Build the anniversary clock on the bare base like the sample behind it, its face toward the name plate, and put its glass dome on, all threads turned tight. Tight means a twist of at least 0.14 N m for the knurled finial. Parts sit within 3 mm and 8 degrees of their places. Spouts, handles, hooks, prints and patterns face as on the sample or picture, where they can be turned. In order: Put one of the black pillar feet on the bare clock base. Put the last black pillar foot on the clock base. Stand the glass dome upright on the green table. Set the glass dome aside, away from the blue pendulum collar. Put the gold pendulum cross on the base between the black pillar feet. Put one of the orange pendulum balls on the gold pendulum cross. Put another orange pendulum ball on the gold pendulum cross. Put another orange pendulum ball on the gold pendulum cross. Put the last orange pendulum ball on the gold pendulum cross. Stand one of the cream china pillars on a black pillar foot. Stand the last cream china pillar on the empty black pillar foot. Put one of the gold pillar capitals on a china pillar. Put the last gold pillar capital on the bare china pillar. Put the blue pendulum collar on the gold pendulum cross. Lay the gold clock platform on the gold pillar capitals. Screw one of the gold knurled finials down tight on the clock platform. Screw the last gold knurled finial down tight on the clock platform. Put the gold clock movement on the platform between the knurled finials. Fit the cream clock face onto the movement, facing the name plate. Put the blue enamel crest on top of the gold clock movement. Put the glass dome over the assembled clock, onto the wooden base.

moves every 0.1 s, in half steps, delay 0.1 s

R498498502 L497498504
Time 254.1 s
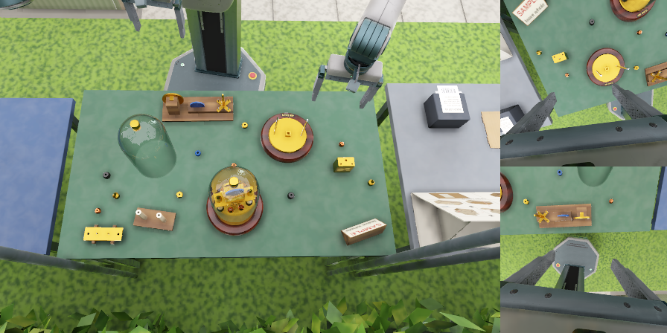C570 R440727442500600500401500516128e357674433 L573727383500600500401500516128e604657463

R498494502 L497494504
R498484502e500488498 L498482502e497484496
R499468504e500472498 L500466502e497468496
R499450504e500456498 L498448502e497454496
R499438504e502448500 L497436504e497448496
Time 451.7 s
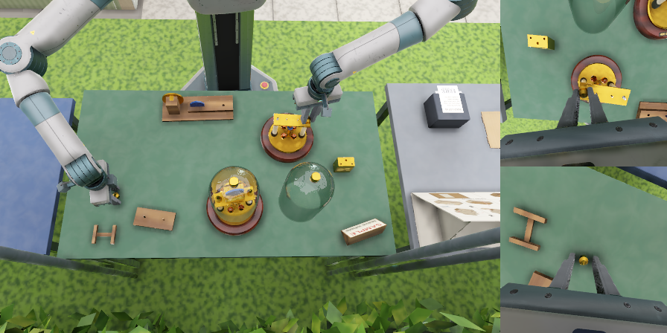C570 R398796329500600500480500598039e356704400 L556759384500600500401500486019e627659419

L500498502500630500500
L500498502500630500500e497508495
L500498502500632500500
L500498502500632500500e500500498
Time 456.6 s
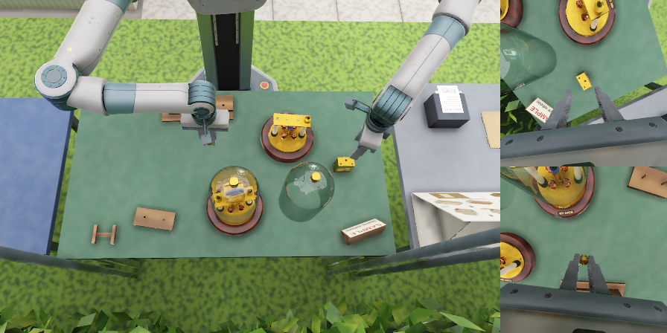C570 R479764367499600499400499500018e395693372 L592754357499600500531501595052e634661427

R592468534500456498500 L500588502500458500500e495556478
R594466535500454498500 L500584502498466500500e500566484
R598466536500454498500 L498572501498474500500e498556485
R604464539500454500500 L498550501498484500500e497534489
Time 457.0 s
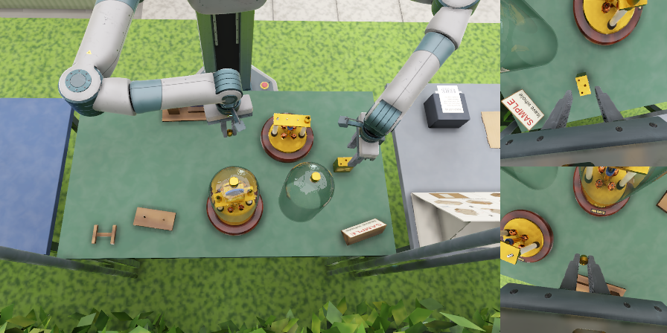C570 R496759373500600499404500472018e411690368 L592770357500600500506500600052e634669424

R609462540498456500500 L497530503
R615460542498458500500
R615460544499462498500
R600464538500468498500
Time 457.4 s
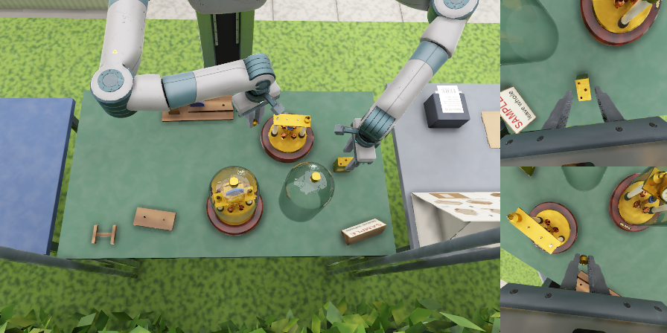C570 R515752379500600499415499447018e432685366 L592777357500600499498501600052e634673423

R579470531500478498500
R551480519500488500500
R529488514
R513494507 L498498501
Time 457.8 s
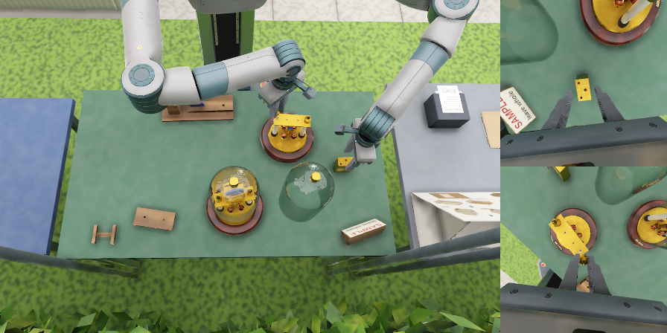C570 R531747385500600499425499434018e448682367 L592777357500600499499501600052e634673423

hold
hold
hold
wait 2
R496498501 L498496501
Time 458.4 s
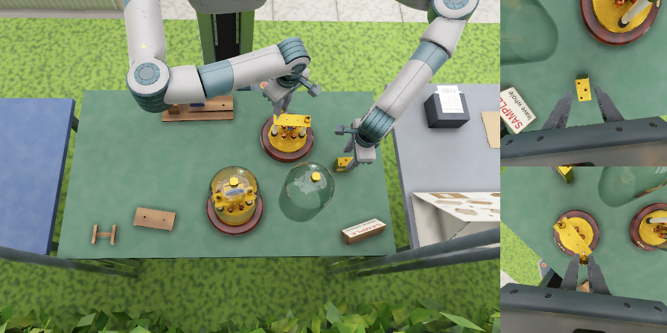C570 R533747386500600499425499434018e450682367 L592777357500600499499501600052e634673423

R494500500 L496496501
hold
hold
hold
hold
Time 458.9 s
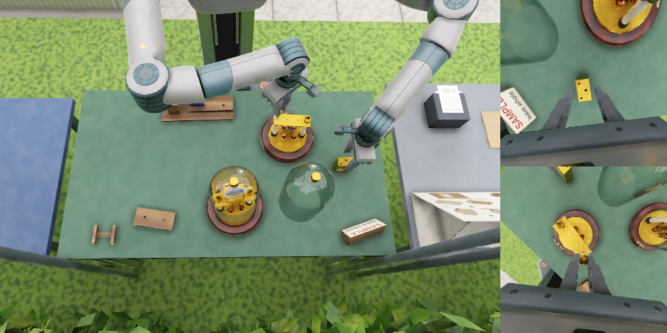C570 R532747385500600499425499434018e450682367 L592777357500600499499501600052e634673423

R497512503
R497528503
R497540503
R497542503
R498534501
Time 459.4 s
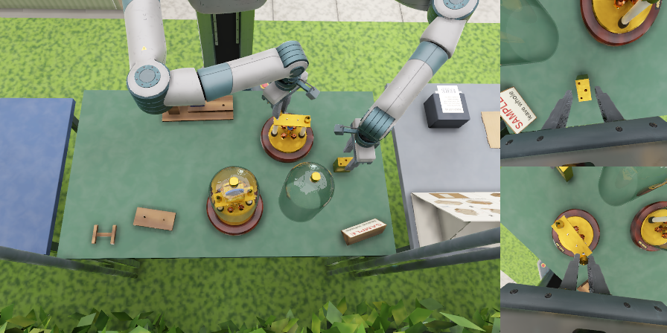C570 R532751386500600499425499434018e450685367 L592777357500600499499501600052e634673423

R498524501
R498516501
R498512501
R498512501
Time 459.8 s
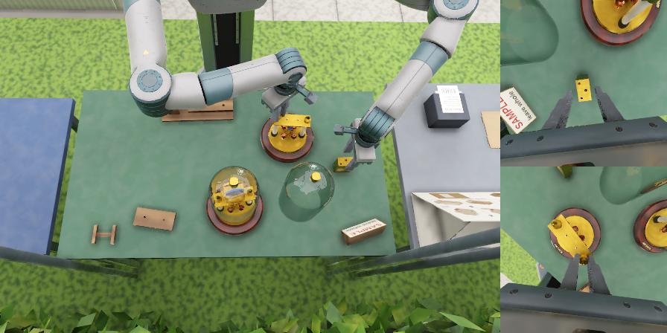C570 R532756386500600499425499434018e450688367 L592777357500600499499501600052e634673423

R498512501
hold
hold
hold
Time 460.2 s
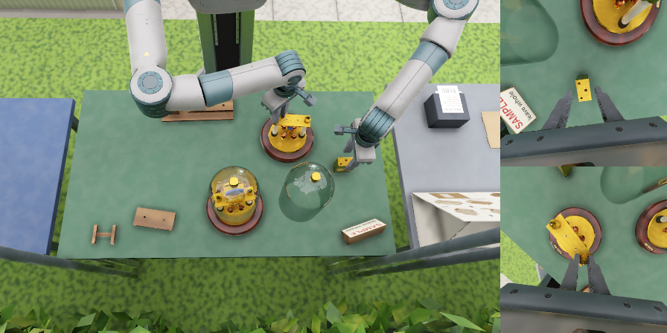C570 R532759386500600499425500434018e450689367 L592777357500600499499501600052e634673423

R496500501500544500500
R496500501500590500500
R498500501500624500500
R498500501500634500500
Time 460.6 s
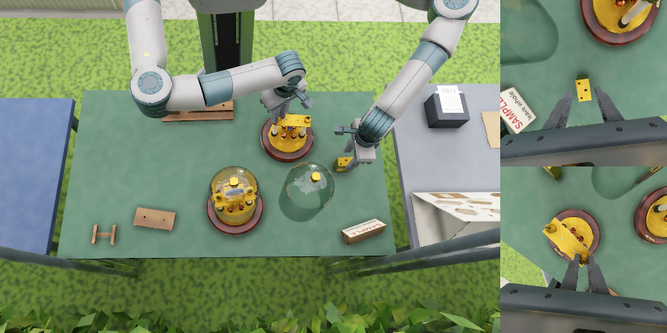C570 R532759386500600500412500452018e449690367 L592777357500600499499501600052e634673423

R498500501500636500500
R498500501500636500500
R498500501500634500500
R498500501500634500500
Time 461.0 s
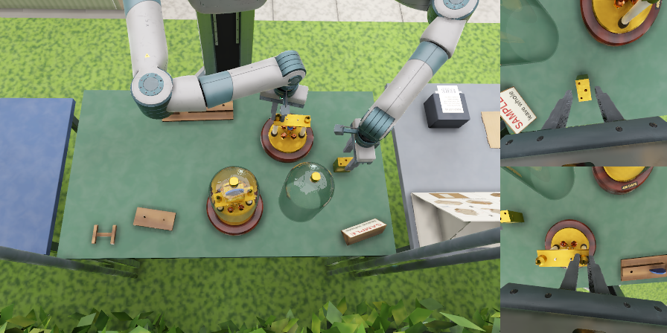C570 R533759386500600500405500531018e450692367 L592777357500600499499501600052e634673423

R498500501500634500500
R498500501500636500500
R498500501500636500500
R498500501500634500500
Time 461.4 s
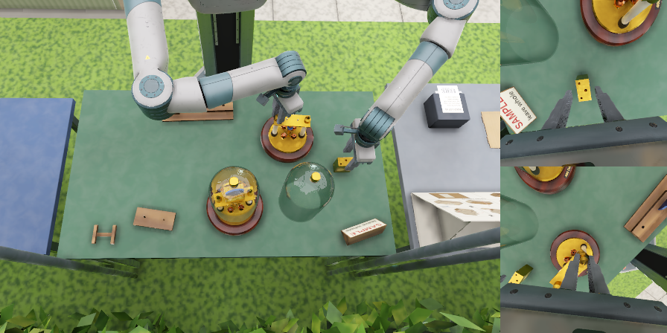C570 R533759386500600500458500591018e450694368 L592777357500600499499501600052e633673423

R498500501500634500500
R498500501500634500500e500508500
R498500501500634498500
R498500501500634498500
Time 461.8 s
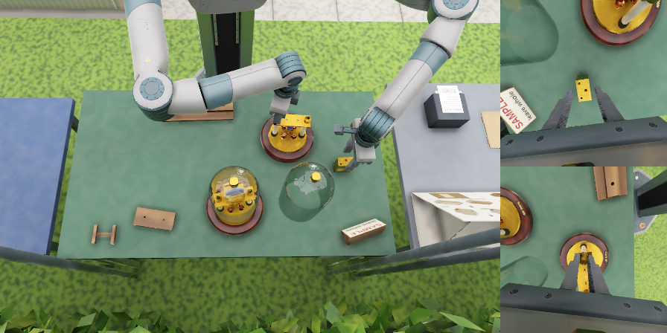C570 R533759386500600500539500592018e450696368 L592777357500600499499501600052e634673423

R498500501500634500500
R498500501500634500500
R498500501500634500500
R498500501500634498500
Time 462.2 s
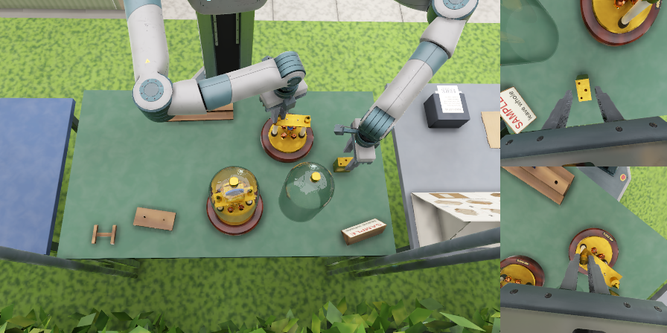C570 R533759385500600500594500535018e449697368 L592777357500600499499501600052e634674423

R498500501500634500500
R498500501500634500500
R498500501500636500500
R498500501500628500500
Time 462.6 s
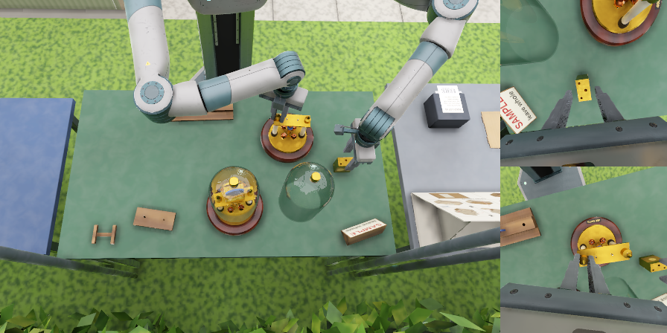C570 R532759385501600500589499455018e449700368 L592777357500600499499501600052e634674423

R498500501500590500500
hold
hold
hold
